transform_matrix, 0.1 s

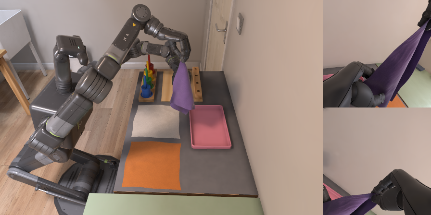R 595 67 439, 33 -23 -91, 94 7 33, 0, tips 16 45 124, 22 54 127, 5 50 126, -12 46 122, -28 49 109. L 574 106 262, -20 -87 -44, -97 22 0, 16, tips 15 -32 124, 24 -62 125, 6 -62 125, -10 -41 66, -22 -39 59. Base. Camera 633 -726 891, -12 73 -67, 99 14 -4
right matrix: 0.010 0.943 0.333 0.595 0.971 0.071 -0.229 0.067 -0.240 0.325 -0.915 0.439; gripper: 0.000; thumb: 0.016 0.045 0.124; index: 0.022 0.054 0.127; middle: 0.005 0.050 0.126; ring: -0.012 0.046 0.122; little: -0.028 0.049 0.109
left matrix: -0.099 -0.975 -0.201 0.574 -0.432 0.224 -0.874 0.106 0.896 0.000 -0.443 0.262; gripper: 0.016; thumb: 0.015 -0.032 0.124; index: 0.024 -0.062 0.125; middle: 0.006 -0.062 0.125; ring: -0.010 -0.041 0.066; little: -0.022 -0.039 0.059
base: 0.000 0.000 0.000

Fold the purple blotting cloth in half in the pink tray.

right matrix: 0.010 0.943 0.333 0.595 0.971 0.071 -0.230 0.067 -0.240 0.325 -0.915 0.439; thumb: 0.019 0.077 0.107; index: 0.019 0.032 0.117; middle: 0.005 0.038 0.120
left thumb: 0.014 -0.031 0.124; middle: 0.007 -0.062 0.125; ring: -0.010 -0.041 0.065
